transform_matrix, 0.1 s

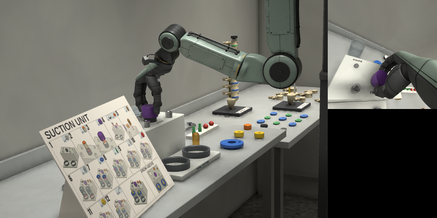R 490 -55 187, -2 0 -100, 83 -56 -1, 54, tips 20 19 149, 31 93 150, 8 93 150, -13 52 68. Base. Camera -186 1564 568, 35 -91 -22, -93 -35 -4
matrix: 0.560 0.829 -0.018 0.490 0.829 -0.560 -0.002 -0.055 -0.012 -0.014 -1.000 0.187; gripper: 0.054; thumb: 0.020 0.019 0.149; index: 0.031 0.093 0.150; middle: 0.008 0.093 0.150; ring: -0.013 0.052 0.068
base: 0.000 0.000 0.000

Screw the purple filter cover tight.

matrix: 0.339 0.941 -0.015 0.490 0.941 -0.339 0.001 -0.055 -0.004 -0.014 -1.000 0.187; gripper: 0.052; thumb: 0.019 0.020 0.149; index: 0.030 0.092 0.150; middle: 0.008 0.092 0.150; ring: -0.013 0.050 0.074
